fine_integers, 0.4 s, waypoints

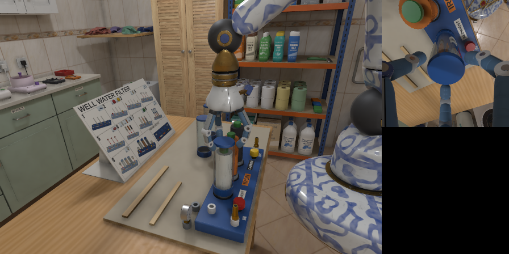R 395 78 1018, -1 0 -100, -52 85 0, 63, tips 0 -39 146, 34 20 147, -34 20 146. Base. Camera 259 619 1308, 35 -84 -41, -93 -37 -4
39470,7770,101799,8446,-30198,18,6254,0,-3913,14620,3393,1952,14656,-3414,1995,14621,0,0,0

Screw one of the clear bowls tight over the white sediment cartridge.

39399,7780,101332,18893,-25016,-53,5444,0,-3513,14620,2993,1752,14656,-3014,1795,14621,-20,-18,1
